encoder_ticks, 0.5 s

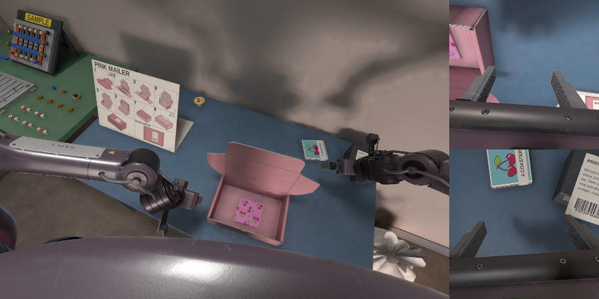R joints 59 76 -90 104 -33 -23 103, 499 -365 911, 47 2 -88, 3 -100 0, 110. L joints 72 56 -113 132 -50 -49 140, 329 157 917, 34 -7 -94, 18 98 0, 79. Torso joints 846. Base. Head 7 57. Camera 124 7 1544, 53 7 -84, 12 -99 0
2714,2911,1022,3226,1672,1789,3224,110,2869,2686,757,3546,1475,1491,3638,79,846,0,0,2048,2127,2700

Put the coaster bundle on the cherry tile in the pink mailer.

2742,2653,1010,2902,1667,1850,3198,110,2869,2687,757,3547,1476,1490,3637,79,847,0,0,2048,2129,2700
